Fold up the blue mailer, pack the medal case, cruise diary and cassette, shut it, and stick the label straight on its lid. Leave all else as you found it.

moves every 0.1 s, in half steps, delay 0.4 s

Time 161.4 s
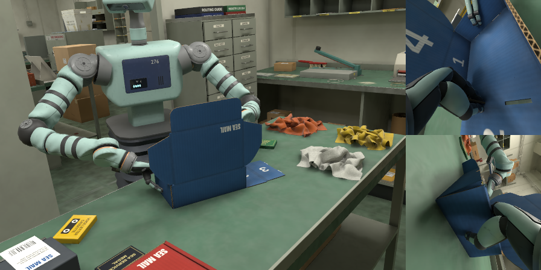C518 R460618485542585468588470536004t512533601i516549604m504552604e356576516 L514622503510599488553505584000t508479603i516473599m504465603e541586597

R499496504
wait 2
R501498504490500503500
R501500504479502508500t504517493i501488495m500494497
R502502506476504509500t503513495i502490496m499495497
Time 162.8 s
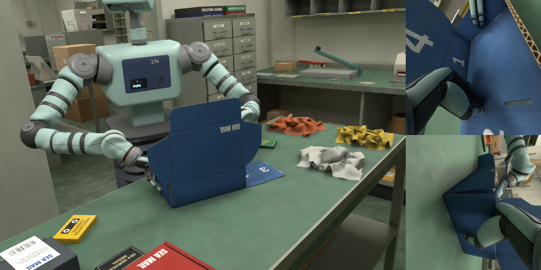C518 R460618486531578446592490538005t513532603i518549604m503551604e356578517 L514622503510599488553505584000t508479603i516473599m504465603e541586597

hold
hold
hold
R499526496t502505499i499497499m500499500 L502506499t504487498i499505497m501505498
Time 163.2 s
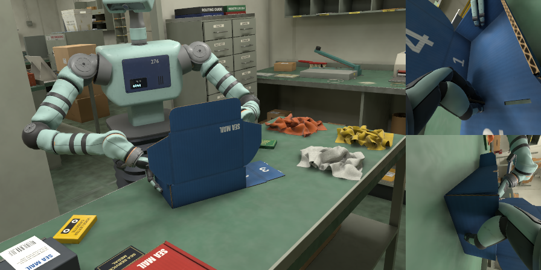C518 R460619486530578445592490537005t511531603i518548605m504550604e357580518 L514623503510599488553505584000t508479603i516472599m504465603e541586596

R499524496t501500500i499500500m500500501 L502496499t499500500i500501500m500501500
R499520496t500499500i500501500m500501500 L504468501t500501500i500499500m500499500
R497518497t500498500i501502500m500502500 L507434502t500501499i500499500m500498499
R497514497t500498500i501502500m500503500 L506418507t501501499i500498501m500497499
R499506498494500500500t500498500i500503500m500504500 L506418513502504501500t501502499i501496501m500497499
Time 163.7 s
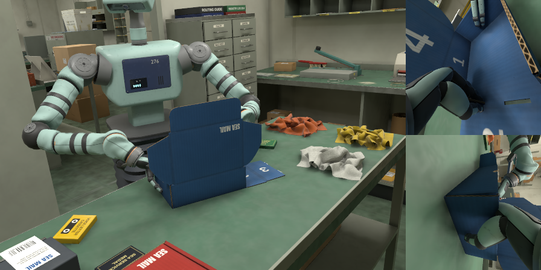C518 R460619486530579446592490537005t510530603i518548605m504550604e357580518 L514622503509599488554505584000t508479603i516472599m503464604e541586597

R499484504502500508500t501491500i500510500m500509500 L508426533507510504500t504506501i501484503m500486501
R498460513513498517500t503482500i500517500m500514500 L510440555513516509500t506511502i501471506m500477501
R496446516521498521500t503476500i500522499m500518500 L513460573517522510500t506515501i501470504m502470499e534468530
R496442516526500519500t502479501i500520500m500518501 L511478582520524511500t503515501i500469502m501476500
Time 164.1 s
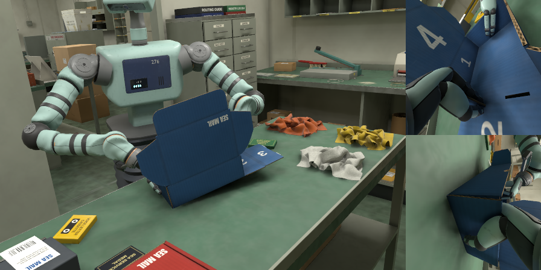C518 R460620486529578445592491537011t510527603i518550605m504552605e357580518 L515609504509599488554505584003t506482603i516471600m503461604e545582596

R496440514530500516500t501481500i499518500m500519500 L510488585522524510500t501508500m500487500
R498440509531500514500t500484499i499514500m500519500 L507490583522526510500t500502500i500488500m499496501
R509438508531500514500 L502496585522526512500t500497500
R522440512531498514500i500506499 L493500583522524510500t500496500
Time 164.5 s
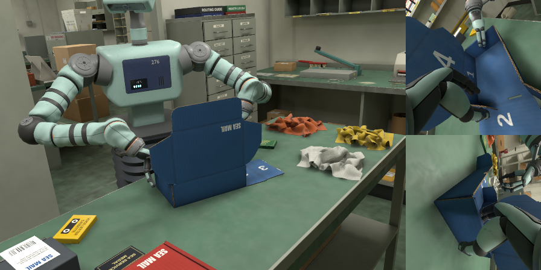C518 R459612488519588456593498537047t512509604i518569605m504568605e358573513 L517599517502600497564500577041t512494604i517444605m504436604e553573601

R547454520531498512500 L468514576517520508500t500495500
R570474527528500511500 L449526561512512507500e493518521
R577508528523500508500 L463518536507506504500
R569540524516500506500
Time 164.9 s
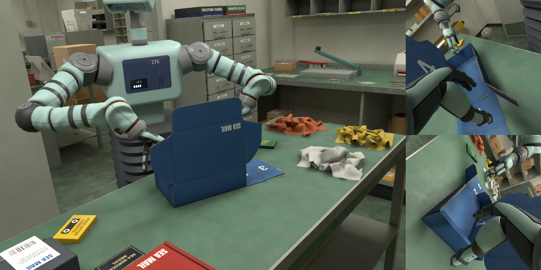C518 R460599491509597477593500537080t513491603i517586605m504588605e363560505 L518597536496599513578495563057t513498604i517428605m503428605e559568610

R546570516509502504500
R523586506
R507588502499500498500 L496498501
R499578502
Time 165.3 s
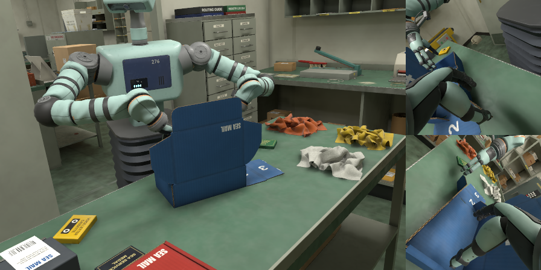C518 R475598497501600497592500538080t513490603i518589604m504589605e380556501 L511601546494598520583494556053t513494604i517428605m503428605e559569615

R497544503
R499512502
R498500501
hold
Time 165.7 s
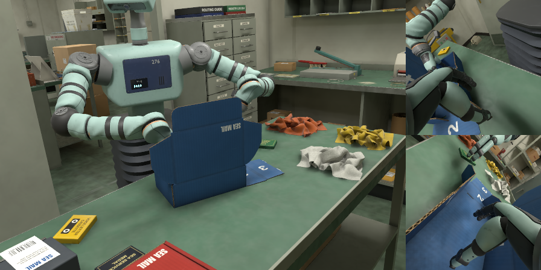C518 R480616498500600501593500538080t513490603i518589604m504589605e389566504 L511601546493598521583494556053t513494604i517428605m503428605e559569615

hold
hold
R496498501 L496496501
R494496500 L494496502
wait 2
R499498502
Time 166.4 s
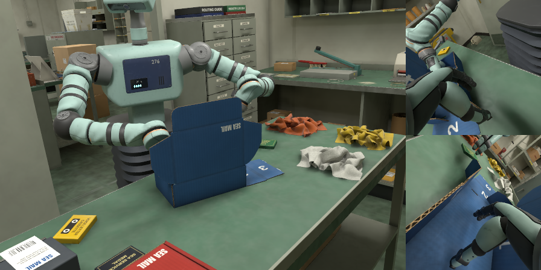C518 R480620498500600500593500538080t513490603i518589604m504589605e389569506 L511601546493598521583494556053t513494604i517428605m503428605e559569615

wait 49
Li500499500
Lt500503501i499495501m500510497
Lt500509500i498489500m501524487
Lt500514499i496486498m501531471
Lt500514498i496488497m502525462
Li497493498m501513471
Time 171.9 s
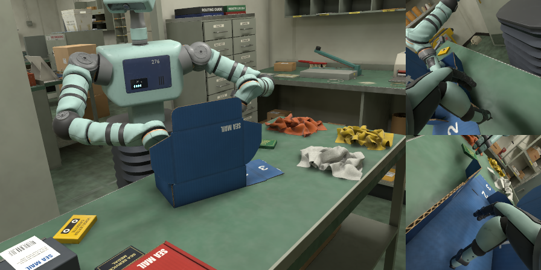C518 R480620498500600500593500538080t513490603i518589604m504589605e389569506 L510601546493598521583494556053t513494604i517428605m503428605e559569615

hold
Lm500501495
hold
Lm500500499
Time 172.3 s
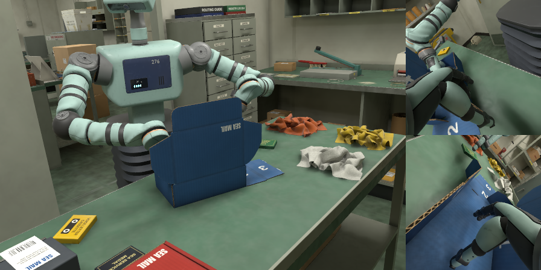C518 R480620498500600500593500538080t513490603i518589604m504589605e389569506 L510601546493598521583494556056t513506604i514414604m504459578e559569615

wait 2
R499510504500496500500 L504516505500498500500t500492501i500508501
R500524506500494500500 L506536507500494500500t500488498i500515493
R499524504500496500500 L506540505t500485492i500517488
R497524503 L505538503500498500500t500487487i500512487
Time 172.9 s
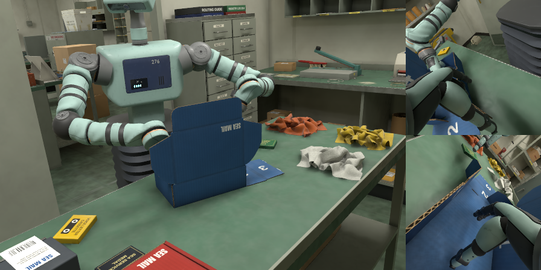C518 R480620498500600500593500538080t513490603i518589604m504589605e389569506 L510601546493598521583494556061t512511603i513411604m505463563e559569615

R497524503m500501501 L506536500t500490489i500508493
L509534495t500495494i500503498
L518520491t500497497i500503499
Rm501502502 L527504486t500498499i500501499
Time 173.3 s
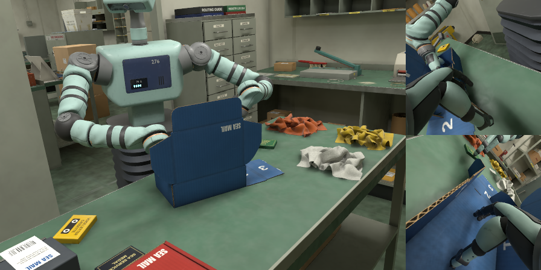C518 R480623498501600500592499540080t513489603i518589604m503589604e390571507 L511608547493598521581494558041t513499602i513427599m505463563e557572618

Rt501501501m501502503 L533498484t500496500i501505499m500500499
Rt502501501 L532496480t501490498i502511497m500500497
Rm501503503 L534496465t501488498i502512497e497500474
L533496449497498497500t500501500i499496501m500500501e493502460
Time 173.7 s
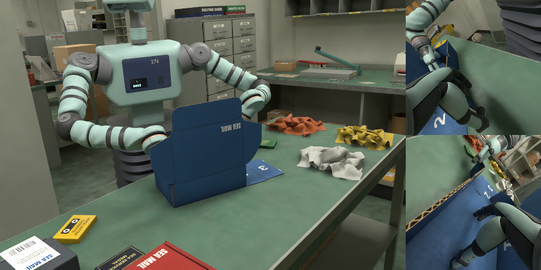C518 R480623499503600500592497540080t512489603i518589604m503589604e390571507 L514615547492598521581494558029t513490591i513433592m505463562e556575618

L518492439486500489500e490504459
Rt501501500 L500490435479502483500i498490503e485510463
Rm501504501 L480490439484504488500t500503500i499494501
L464492446494508495500i499496500
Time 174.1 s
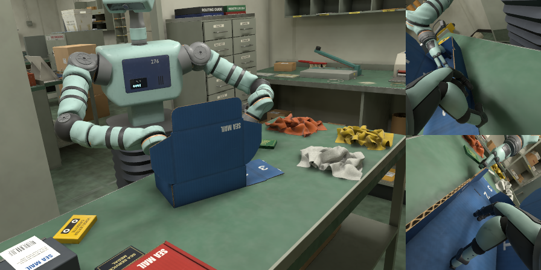C518 R480623499504600500592497540080t512489603i518589604m503589605e390572507 L521615541492598521581494558016t514482590i515443589m505463560e556575615

L450494458498510499500
L442496473498512501500
Rt501502500 L442498494500512500500i500499500
Rm500504501 L446498509500510500500
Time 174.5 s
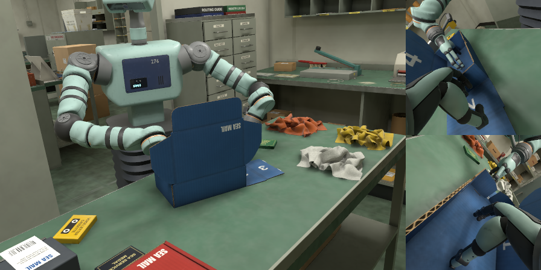C518 R480623498504600500592496540080t513489603i518589604m504589605e389572507 L521613528501600510582494558025t513486591i513435592m505463562e552576605

Rt501502500 L459500516500506500500i500501500
Rt501503501m500504501 L479500514
Rt501505501 L524496497501496502500
Rt502506502 L566492483501486502500i500501500
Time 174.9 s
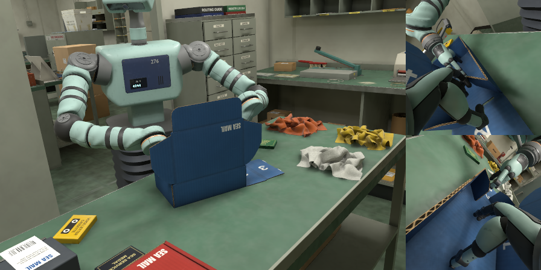C518 R480623498504600500592496540080t513489603i518589604m504589605e389571507 L509613521502600509586493550026t513487591i513432592m505463562e548577596

L584490503500480500500e522490533
Rt502505501 L586492529498476501500i500501500
Rt501504501 L570494519490474501500
Rt501504500 L555498495481476499500
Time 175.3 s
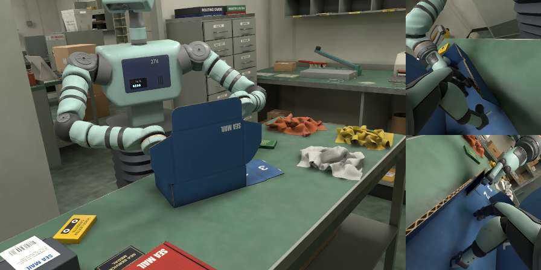C518 R480623498503600500592497540080t513490603i518589604m503590605e390571507 L506613523502600509587493549026t513487590i513433592m505463562e548577596

L548502480477476500500
Rt502504501 L546504478477476500500
L549506484479476498500
L554510491480474495500
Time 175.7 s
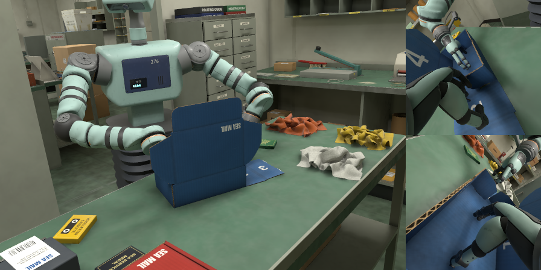C518 R480623498503600500592497540080t513490603i518589604m504590605e389571507 L522611525500600506577496564025t513487590i513434592m505463562e553576606

Rt501505501 L557516502481472493500
Rm500503500 L560522512485472490500
L561528518488472487500e482526545
L560530520490474488500
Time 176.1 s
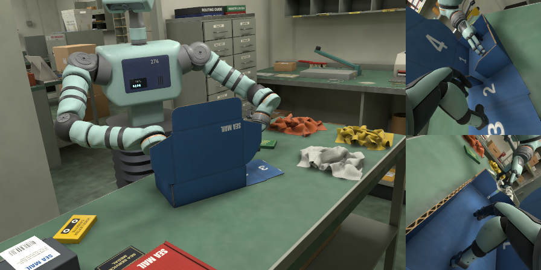C518 R480623498503600500592497540080t513490602i518589604m504590605e390571507 L533612521501599489564508577025t513487590i513434592m505463562e552580613

L537518514494484493500
Rm500502501 L512506505497494497500
hold
hold
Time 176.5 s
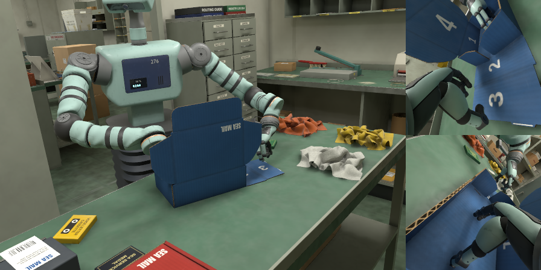C518 R479623498503600500592497540080t513490603i518589604m504590605e390571507 L545616522510597479549513586025t513487590i513434592m505463562e549585622

hold
hold
Rm500501502 L504500499
L506500498
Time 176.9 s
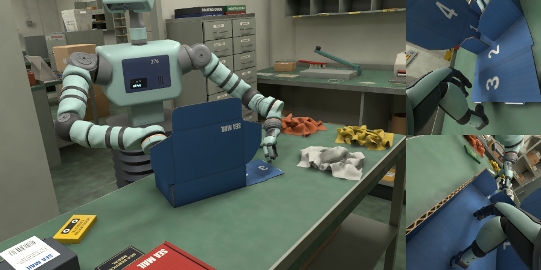C518 R480623498503600500592498540080t513490602i518589604m503590605e390571507 L551619524516596477541515590025t513487590i513434592m505463562e547587626

hold
hold
L502500499
hold
hold
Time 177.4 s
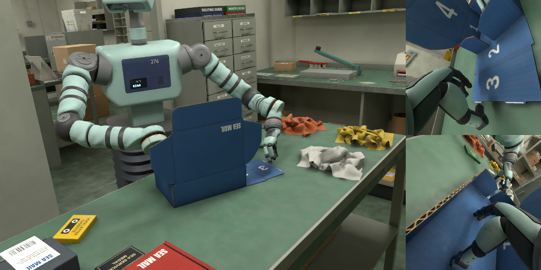C518 R480623498503600500592497540080t513490602i518589604m503590605e390571507 L551620524516596477541515590025t513487590i513434592m505463562e547587626

hold
hold
hold
hold
Rm500501502
hold
hold
hold
hold
hold
hold
Rm500501501
hold
hold
hold
hold
hold
hold
hold
Rt502504501
hold
hold
Rm500500501
hold
hold
hold
hold
hold
hold
Rm501501502
hold
hold
hold
hold
hold
hold
hold
Rm500501501
Rt501505501
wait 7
Rm500500502
hold
hold
hold
hold
L488486489503514497500
L472474477505528494500
L469470473505532496500
L469470473505532496500
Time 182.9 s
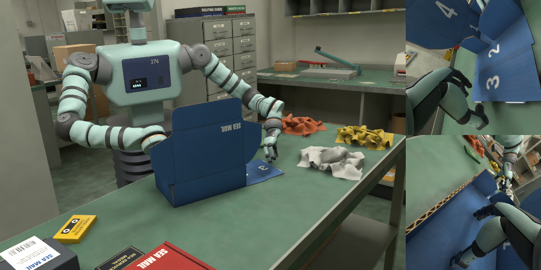C518 R480623498503600500592497540080t513490602i518589604m503590605e390571507 L551620524516596477541515590025t513487590i513434592m505463562e547587625

L469470473505532494500
L469468473505532494500
L469468473503532497500
L467470472503532497500
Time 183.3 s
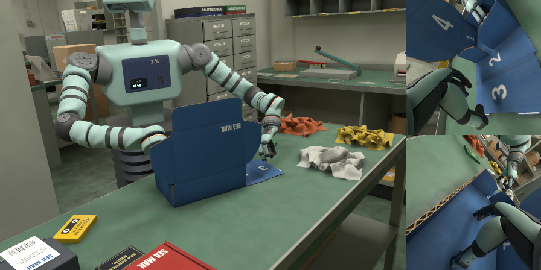C518 R480623498503600500592497540080t513490602i518589604m503590605e390571507 L547615520515596477555511582025t513487590i513434592m505463562e550583619

L461472467505532494500
L454474463505530494500
L447490459503522497500
L440512459502514499500
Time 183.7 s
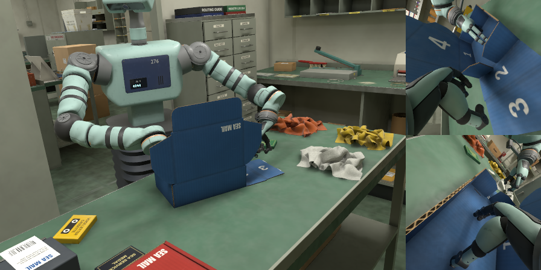C518 R480623498503600500592497540080t513490602i518589604m503590605e390571507 L539609514514596476574506567025t513487590i513434592m505463562e552578609

L452540472
L465556487500502500500e468536489
L459538495
L446512493
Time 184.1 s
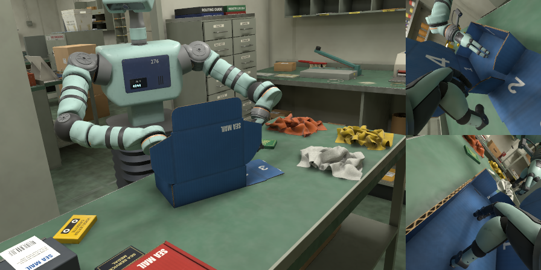C518 R480623498503600500592497540080t513490603i518589604m503590605e390571507 L529604506512597477587501549025t513487590i513434592m505463562e550574596

L444500479496500499500
L450498464493500498500
L464500456493500496500
L480500454493500496500
